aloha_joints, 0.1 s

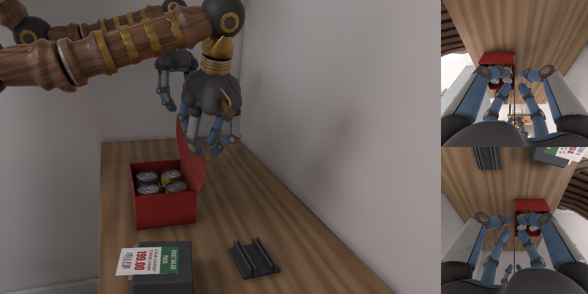R joints 13 31 -10 79 21 -109 -132, 750 -247 254, 0 26 -97, -70 69 18, 32, tips 0 -26 179, 25 0 179, 0 25 178, -26 0 179. L joints -3 32 -7 77 19 -105 -121, 755 80 254, -1 -25 -97, 72 67 -18, 32, tips 0 26 179, 25 0 179, 0 -25 179, -26 0 179. Torso joints 639. Base. Camera 545 -928 532, 31 88 -37, 95 -31 6
[-0.057, 0.556, -0.117, 1.343, 0.328, -1.840, -2.118, 0.16, 0.000, 0.026, 0.179, 0.025, 0.000, 0.179, 0.000, -0.025, 0.179, -0.026, 0.000, 0.179, 0.232, 0.541, -0.177, 1.374, 0.369, -1.900, -2.305, 0.16, 0.000, -0.026, 0.179, 0.025, 0.000, 0.179, 0.000, 0.025, 0.178, -0.026, 0.000, 0.179, 0.639, 0.000, 0.000, 0.000]

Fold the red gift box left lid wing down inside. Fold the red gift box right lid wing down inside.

[-0.059, 0.548, -0.114, 1.345, 0.328, -1.828, -2.108, 0.16, 0.000, 0.026, 0.179, 0.026, 0.000, 0.179, 0.000, -0.025, 0.179, -0.026, 0.000, 0.179, 0.230, 0.534, -0.176, 1.374, 0.367, -1.891, -2.297, 0.16, 0.000, -0.026, 0.178, 0.026, 0.000, 0.179, 0.000, 0.025, 0.179, -0.026, 0.000, 0.178, 0.639, 0.000, 0.000, 0.000]
